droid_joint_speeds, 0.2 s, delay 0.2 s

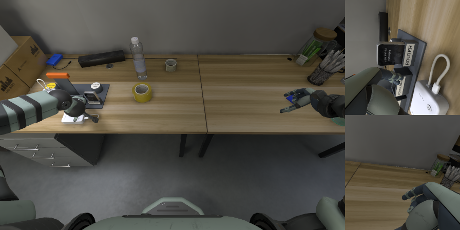R joints 149 21 -48 116 -49 6 5, 474 -402 984, 28 50 -82, 86 -50 -1, 48, tips 12 -2 105, 12 81 105, 5 37 62, -9 34 55. L joints 97 54 53 88 43 41 -71, 560 451 809, -2 57 -82, -100 -4 0, 81, tips 13 10 103, 20 -88 105, 6 -89 105, -8 -34 55. Torso joints 703. Base. Head 0 56. Camera 125 0 1424, 56 0 -83, 0 -100 0

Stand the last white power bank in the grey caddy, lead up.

[0.00, 0.00, 0.00, 0.00, 0.00, 0.00, 0.00, 0.41, 0.000, 0.000, 0.000, 0.000, 0.000, 0.000, 0.000, 0.000, 0.000, 0.000, 0.000, 0.000, -0.16, -0.03, -0.14, -0.14, -0.32, -0.02, -0.08, 0.00, 0.000, 0.000, 0.000, 0.000, 0.000, 0.000, 0.000, 0.000, 0.000, 0.000, 0.000, 0.000, 0.000, 0.000, 0.000, 0.00, 0.00, 0.00]
